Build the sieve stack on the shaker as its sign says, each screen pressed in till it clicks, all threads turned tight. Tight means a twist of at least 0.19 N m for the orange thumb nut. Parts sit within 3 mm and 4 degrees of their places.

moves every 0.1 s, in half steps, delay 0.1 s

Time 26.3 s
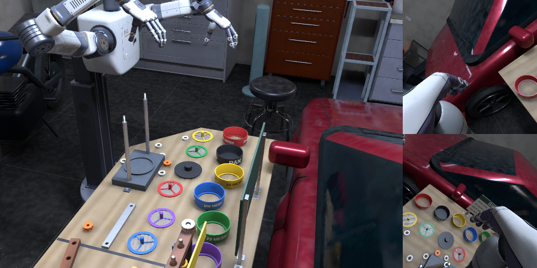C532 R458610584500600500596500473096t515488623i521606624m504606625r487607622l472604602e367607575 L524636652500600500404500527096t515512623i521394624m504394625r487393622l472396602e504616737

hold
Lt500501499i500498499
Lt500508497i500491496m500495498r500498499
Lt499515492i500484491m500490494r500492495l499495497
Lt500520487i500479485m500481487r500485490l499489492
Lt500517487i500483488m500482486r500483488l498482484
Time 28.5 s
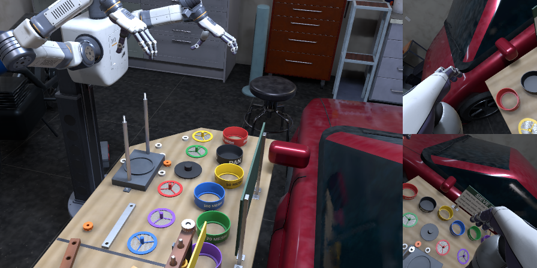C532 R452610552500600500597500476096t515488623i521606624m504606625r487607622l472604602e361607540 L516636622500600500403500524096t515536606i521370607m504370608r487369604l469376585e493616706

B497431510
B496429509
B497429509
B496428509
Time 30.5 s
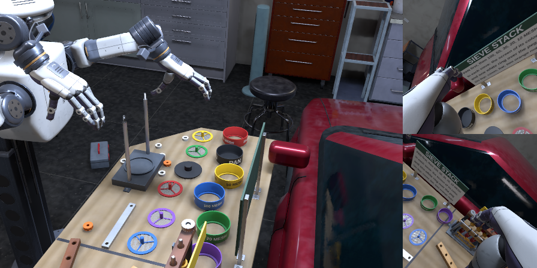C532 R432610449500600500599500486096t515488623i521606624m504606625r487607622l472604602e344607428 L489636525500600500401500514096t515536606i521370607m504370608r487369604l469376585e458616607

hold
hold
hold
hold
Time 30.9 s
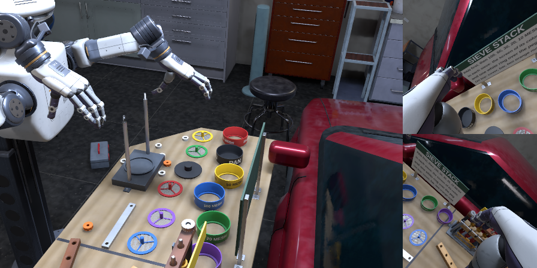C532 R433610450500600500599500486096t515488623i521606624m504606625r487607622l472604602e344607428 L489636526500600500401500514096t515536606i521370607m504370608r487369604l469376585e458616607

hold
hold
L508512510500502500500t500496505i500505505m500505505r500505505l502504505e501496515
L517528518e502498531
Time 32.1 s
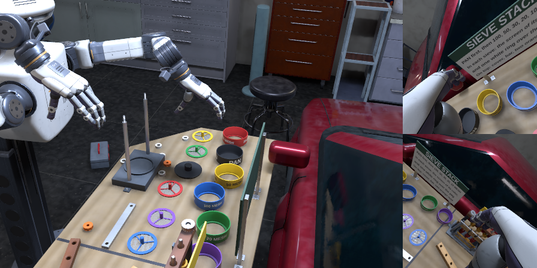C532 R433610449500600500599500486096t515488623i521606624m504606625r487607622l472604602e344607428 L504660541500600500402500521096t515526614i521379614m504378614r487377611l471381591e460630625

L547576550500504500500t500504499i500497499m500499500
L549576550500504500500t500496502i500502501m500502501
L548574548498504500500t500504498i500498499m500498500
L547574550498504500500m500498499
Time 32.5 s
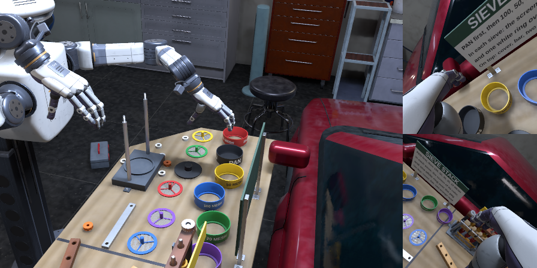C532 R433610449500600500599500486096t515488623i521606624m504606625r487607622l472604602e344607428 L514677551500600500403499524096t515524616i521381615m504379615r487377611l471381591e460640634

L547576550
L547574550500502498500
L547576552
L543574549500502500500e494528511
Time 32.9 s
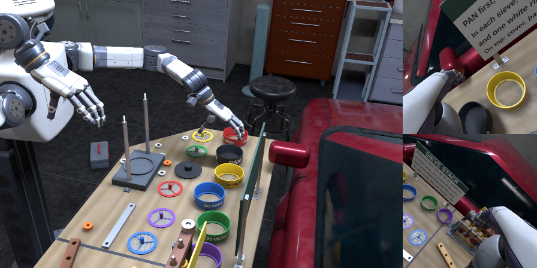C532 R433610449500600500599500486096t515488623i521606624m504606625r487607622l472604602e344607428 L525693562500600500404500527096t515528614i521378614m504378615r487377611l471381591e458649640

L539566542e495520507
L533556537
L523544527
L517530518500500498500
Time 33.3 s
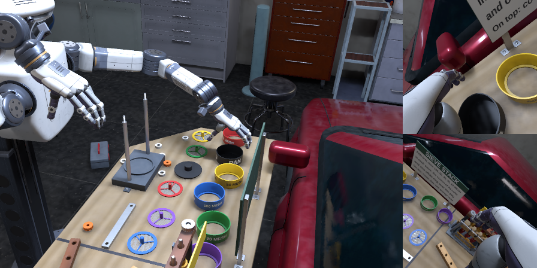C532 R433610449500600500599500486096t515488623i521606624m504606625r487607622l472604602e344607428 L533707571499600500404499528096t515528614i521378614m504377614r487377611l471381591e456654642

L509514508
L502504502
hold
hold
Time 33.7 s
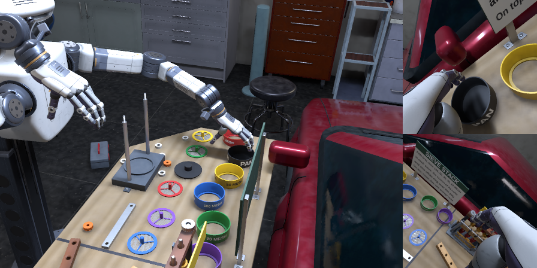C532 R433610449500600500599500486096t515488623i521606624m504606625r487607622l472604602e344607428 L536711574500600500404500528096t515528614i521378614m504377614r487377611l471381591e456656642

L515500499
L531500498
L545498497
L552498494
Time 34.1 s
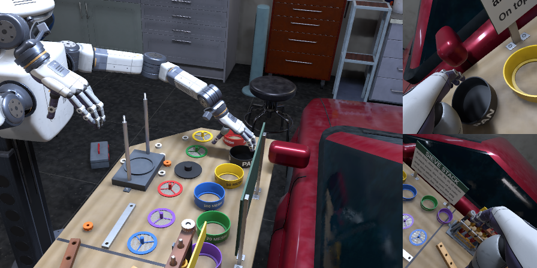C532 R433610450500600500599500486096t515488623i521606624m504606625r487607622l472604602e344607428 L539711574500600500404500528096t515528614i521378614m504377614r487377611l471381591e457656639

L548498495
L534498494
L517498497
hold
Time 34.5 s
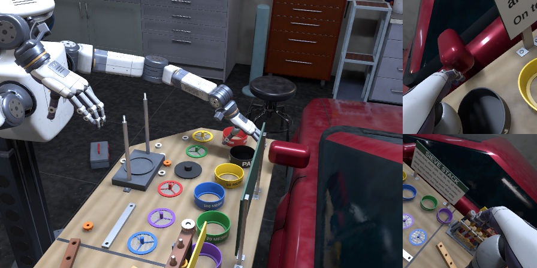C532 R433610449500600500599500486096t515488623i521606624m504606625r487607622l472604602e344607428 L548711573500600500404500528096t515528614i521378614m504377614r487377611l471381591e459656629

hold
L500500502
hold
hold
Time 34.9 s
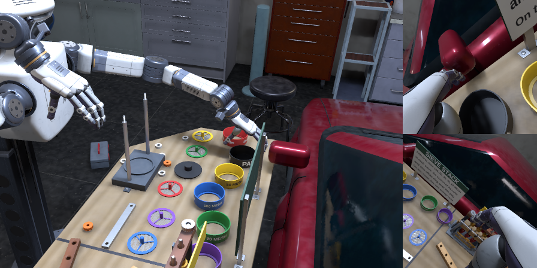C532 R433610449500600500599500486096t515488623i521606624m504606625r487607622l472604602e344607428 L549711573500600500404500528096t515528614i521378614m504377614r487377611l471381591e459656629

L498530498t500493504i500512508m500511508r500512508l501511509
L497554495t500488507
L497556495i500514509m500512508r500513508l500511509
L500536498i500513506m500512505r500512504l500512507
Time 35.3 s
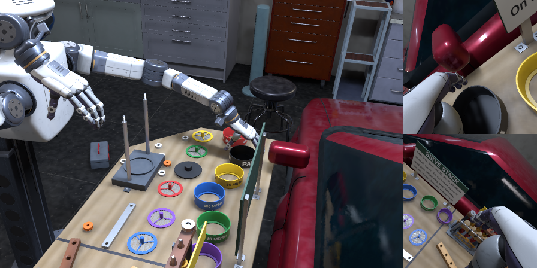C532 R433610449500600500599500486096t515488623i521606624m504606625r487607622l472604602e344607428 L548718572500600500404500528096t515520618i521388621m504387622r487387618l473393601e458659628

L500518500i500513504m500512503r500512503l500510505
Lt500507496i499500500m500512501r500510501
Lt500509494i500498499m500512500r500513500l500507503
Lt500505497i500504501m500501500r500505500l499500500
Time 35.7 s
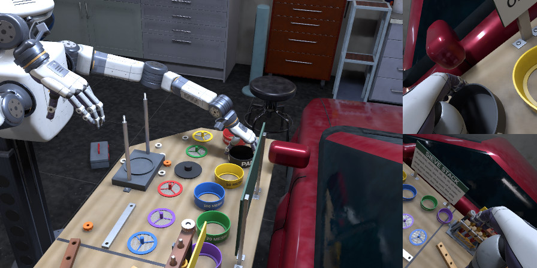C532 R432610449500600500599500486096t515488623i521606624m504606625r487607622l472604602e344607428 L548721572500600500404500528096t515522618i521394624m504401625r487401622l473404606e458661626

Lt500486506i500510503m500497500l500499500
Lt500480508
Lt501481508i500504501m500501500
Lt501486506i499507502
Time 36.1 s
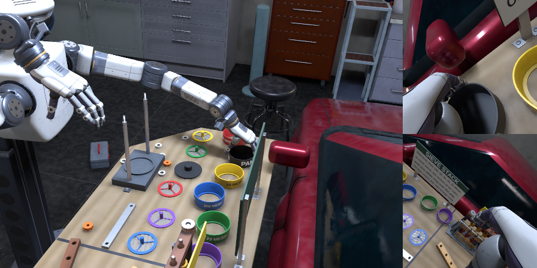C532 R432610449500600500599500486096t515488623i521606624m504606625r487607622l472604602e344607428 L548721572500600500404500528096t514522618i521396624m504399625r487405622l472404607e458661626

Li499509502
L500502500t501489504
L498488500
L492472498e502484519
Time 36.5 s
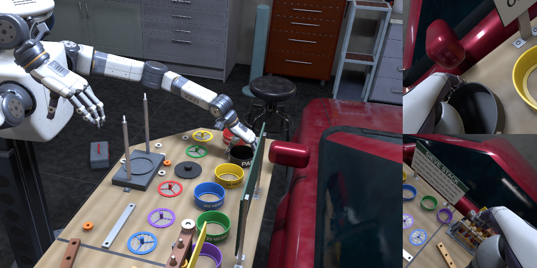C532 R433610449500600500599500486096t515488623i521606624m504606625r487607622l472604602e344607428 L548720572500600501404499528096t515518620i521395624m504399625r487404622l472404607e458661626

L470458496498498500500t500492503i500511503m500505501e497476544
L444450495t499491503r500502500
L424444493500498500500t498490503i500513504m500506501
L416440490500498500500
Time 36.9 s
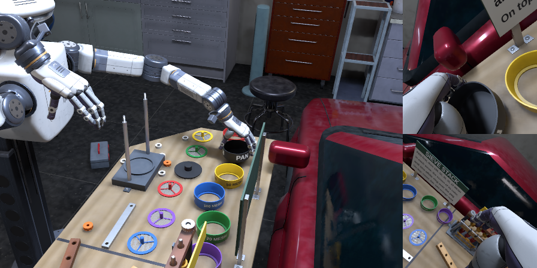C532 R433610449500600500599500486096t515488623i521606624m504606625r487607622l472604602e344607428 L540712571500600500404500527096t516517621i521395624m504399625r487404622l472404607e458657635

L414440483t498488502m500507500r500503500
L412442479e490474539
L411442476t498487503i499516504e495470527
L410444472
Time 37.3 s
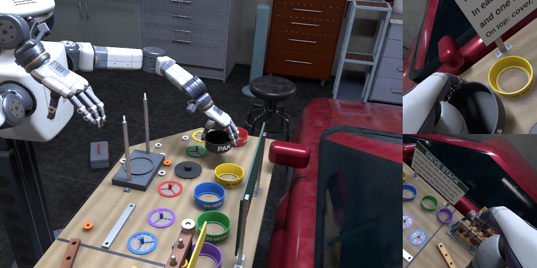C532 R433610449500600500599500486096t515488623i521606624m504606625r487607622l472604602e344607428 L521699568501600500403501526096t516514622i522392623m503399625r487405621l472404607e455652646

L409448468500502502500t498488503i499517504m501508501
L409450464
L408456461502504502500
L407460455502506500500e510478482
